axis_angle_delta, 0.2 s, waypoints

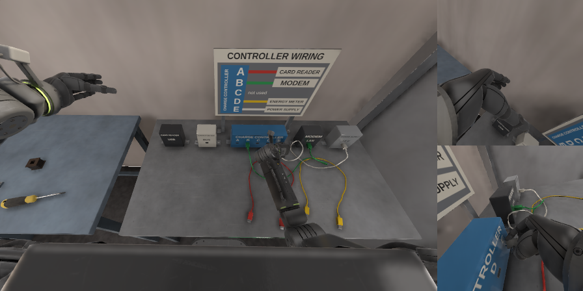R 564 -279 55, 79 -4 -61, -12 -99 -10, 0, tips -4 37 99, 15 52 105, 6 38 53, -9 36 47, -18 35 43. L 462 293 434, 63 -64 -44, -67 -73 11, 81, tips 13 10 103, 18 -89 104, 3 -89 105, -11 -90 102, -24 -88 86. Base. Camera 115 1 665, 58 1 -82, 2 -100 0

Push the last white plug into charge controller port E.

right position: 0.7 0.4 -0.7; rotation: 0.07 0.99 0.14 10.9; thumb: 2.0 2.6 -1.3; index: 0.6 -3.6 -2.1; middle: 0.0 0.0 0.0; ring: 0.0 -0.1 -0.1; little: 0.1 -0.1 0.1
left position: 0.4 0.1 -0.2; rotation: 0.00 1.00 -0.04 0.2
base: 0.0 0.0 0.0
